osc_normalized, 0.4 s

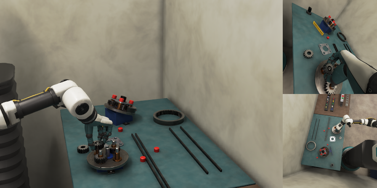R 407 -326 922, 2 1 -100, 71 70 2, 36, tips 15 21 124, 24 71 125, 6 73 125, -10 42 56, -22 42 51. Base. Camera 229 -1438 1491, 28 90 -33, 95 -30 -1

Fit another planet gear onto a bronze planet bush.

[0.000, -0.001, -0.048, 0.000, 0.000, 0.000, 0.56, 0.000, 0.000, 0.000, 0.000, 0.000, 0.000, 0.000, 0.000, 0.000, 0.000, 0.000, 0.000, 0.000, 0.000, 0.000, 0.000, 0.000, 0.000]
